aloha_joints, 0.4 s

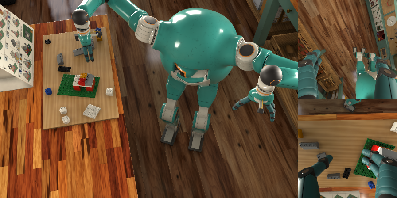R joints -47 59 92 130 105 -105 -25, 167 -517 914, 1 1 -100, 88 48 1, 73, tips 0 -46 146, 12 45 147, -12 44 147. L joints 105 95 -33 121 -58 115 -27, 371 296 1032, 1 0 -100, 0 -100 0, 126, tips 0 75 145, 12 -74 147, -12 -74 147. Torso joints 348. Base. Camera 1152 112 2158, -53 -17 -83, -29 96 -1
[1.833, 1.651, -0.570, 2.107, -1.016, 2.011, -0.472, 1.00, 0.000, 0.075, 0.145, 0.012, -0.074, 0.147, -0.012, -0.074, 0.147, -0.824, 1.029, 1.609, 2.269, 1.840, -1.826, -0.428, 0.58, 0.000, -0.046, 0.146, 0.012, 0.045, 0.147, -0.012, 0.044, 0.147, 0.348, 0.000, 0.000, 0.000]

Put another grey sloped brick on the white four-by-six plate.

[1.833, 1.650, -0.571, 2.106, -1.017, 2.012, -0.472, 1.00, 0.000, 0.075, 0.145, 0.012, -0.074, 0.147, -0.012, -0.074, 0.147, -0.878, 0.719, 1.600, 2.203, 1.758, -1.845, -0.796, 0.58, 0.000, -0.046, 0.145, 0.012, 0.045, 0.147, -0.012, 0.044, 0.147, 0.348, 0.000, 0.000, 0.000]
